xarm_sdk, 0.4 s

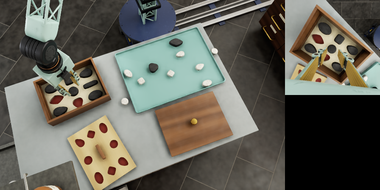R 708 -658 77, 1 0 -100, -56 83 0, 52. Camera 1200 -471 1083, -31 10 -94, 35 94 -2
arm.set_servo_cartesian([708.3, -658.0, 76.8, -179.7, 0.3, -145.6])
arm.set_gripper_position(251)

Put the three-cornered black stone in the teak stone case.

arm.set_servo_cartesian([711.2, -590.8, 104.8, -180.0, 0.1, -156.1])
arm.set_gripper_position(333)
